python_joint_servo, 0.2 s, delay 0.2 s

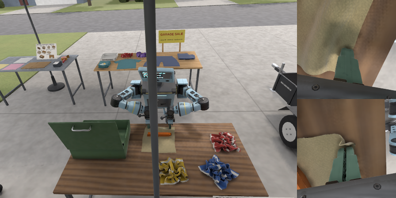R joints 136 31 -113 125 -89 70 1, 388 -108 14, 0 0 -100, -100 -1 0, 2. L joints 126 33 -103 125 -93 80 1, 393 107 14, 0 1 -100, -100 1 0, 0. Torso joints 333. Base. Camera 1735 7 1265, -83 -6 -56, -4 100 -5
right.servo_j([2.371, 0.534, -1.973, 2.187, -1.553, 1.230, 0.021])
right.gripper.move(0.002)
left.servo_j([2.208, 0.573, -1.799, 2.177, -1.627, 1.388, 0.017])
left.gripper.move(0.000)
torso.move(0.333)
base.move(0.000, 0.000, 0.000)

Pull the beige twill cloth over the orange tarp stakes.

right.servo_j([2.365, 0.532, -1.977, 2.177, -1.558, 1.229, 0.017])
right.gripper.move(0.005)
left.servo_j([2.204, 0.573, -1.801, 2.169, -1.631, 1.387, 0.011])
left.gripper.move(0.001)
